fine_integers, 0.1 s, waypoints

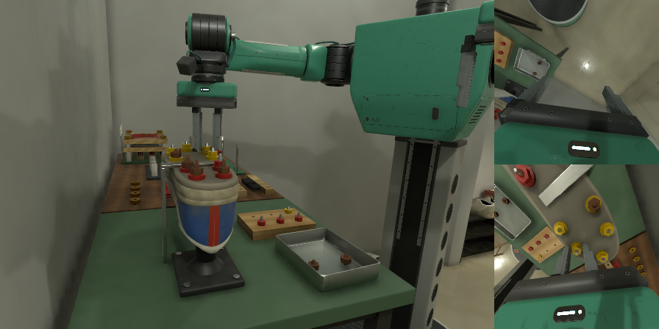R 629 -199 192, 1 0 -100, 65 -76 0, 25. L 473 252 295, -1 0 -100, 0 100 0, 110. Camera 1001 299 286, -68 -70 -21, -72 69 4
62949,-19920,19161,29429,10933,79,2515,47342,25188,29537,1,-31352,-18,11000

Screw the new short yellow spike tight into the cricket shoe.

62930,-19839,19118,25611,18187,68,2515,47319,25179,29550,3,-31407,-10,11000
